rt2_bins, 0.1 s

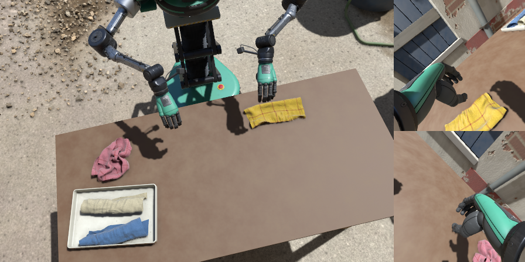R 635 -174 970, 15 2 -99, 96 22 15, 32, tips 14 24 124, 21 71 125, 4 70 125, -13 71 121, -28 73 109. L 605 196 974, 41 -9 -91, -89 19 -42, 36, tips 15 -21 125, 21 -72 125, 4 -72 125, -13 -73 121, -28 -75 109. Base. Camera 1259 -114 2154, -42 1 -91, 18 98 -7

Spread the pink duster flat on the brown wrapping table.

0 128 128 128 128 128 128 172 128 128 128 128 128 128 128 128 128 128 128 128 128 128 128 128 128 128 128 128 128 158 128 128 128 128 128 128 128 128 128 128 128 128 128 128 128 129 104 129
